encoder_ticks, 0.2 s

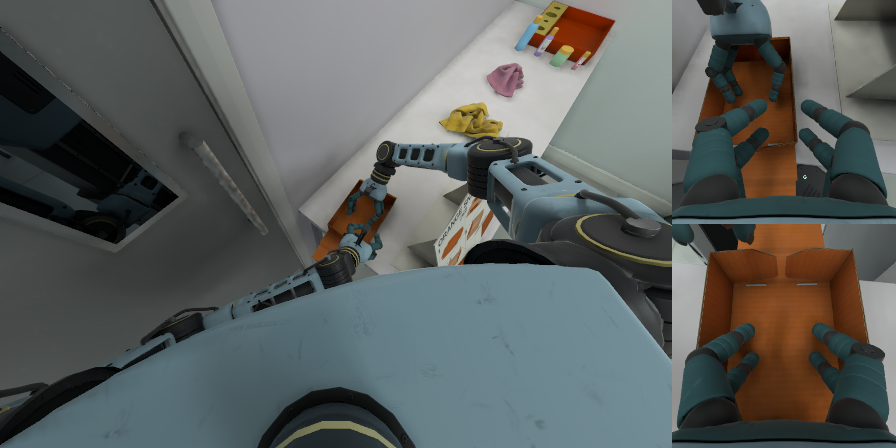R joints 55 35 -97 52 122 -71 -38, 404 -201 28, -40 49 -77, 77 63 0, 59, tips 19 -38 131, 19 37 131, -19 37 131, -19 -37 131. L joints 17 10 -83 97 -15 -49 132, 306 -173 94, 49 -59 -64, -79 -61 -4, 34, tips 18 25 131, 19 -25 131, -19 -26 131, -19 26 131. Torso joints 840. Base. Head -17 66. Camera 104 -17 717, 39 -12 -91, -30 -95 0
2675,2448,949,2641,3434,1242,1618,59,19,-38,131,19,37,131,-19,37,131,-19,-37,131,2241,2163,1101,3153,1879,1489,3553,34,18,25,131,19,-25,131,-19,-26,131,-19,26,131,840,0,0,2048,1851,2798

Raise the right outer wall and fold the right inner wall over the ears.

2663,2425,949,2601,3438,1235,1600,59,19,-38,131,19,38,131,-19,51,130,-19,-41,131,2270,2194,1064,3184,1881,1471,3485,34,18,25,131,19,-25,131,-19,-26,132,-19,26,131,839,0,0,2048,1852,2797
